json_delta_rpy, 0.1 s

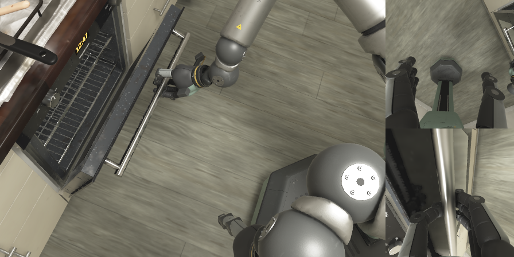R 485 -560 645, 55 -49 -68, -48 47 -74, 0, tips 0 -9 143, 23 -1 143, 0 7 146, -23 1 144. L 560 -23 999, 0 0 -100, 0 -100 0, 126, tips 0 76 145, 23 -74 147, 0 -74 147, -23 -74 147. Camera 693 -45 1578, -23 -34 -91, -91 40 8

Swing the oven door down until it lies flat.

{"right": {"position": {"x": 0.1, "y": 0.2, "z": 0.0}, "grip": 0.09, "thumb": {"thumb_x": 0.0, "thumb_y": -5.8, "thumb_z": 0.9}, "index": {"index_x": 0.0, "index_y": 7.8, "index_z": 0.9}, "middle": {"middle_x": 0.0, "middle_y": 4.4, "middle_z": -0.3}, "ring": {"ring_x": 0.0, "ring_y": 7.9, "ring_z": 0.8}}, "left": {"position": {"x": 0.0, "y": 0.2, "z": 0.0}}}
